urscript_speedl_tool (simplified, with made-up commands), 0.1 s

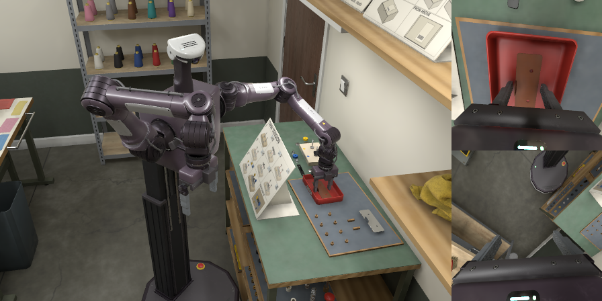R -78 741 890, 0 100 0, 57 0 82, 110. L 440 1213 1526, 0 100 0, 98 0 21, 58. Base. Camera 1238, -1 55 84, 100 1 0

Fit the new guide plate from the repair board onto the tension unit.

right: speedl(in_tool([0.000, 0.000, 0.000, 0.00, 0.00, 0.00]), a=5)
right: rq_move(0)
left: speedl(in_tool([-0.001, 0.001, -0.058, 0.00, 0.00, 0.00]), a=5)
left: rq_move(120)
set_base([0.000, 0.000, 0.00])
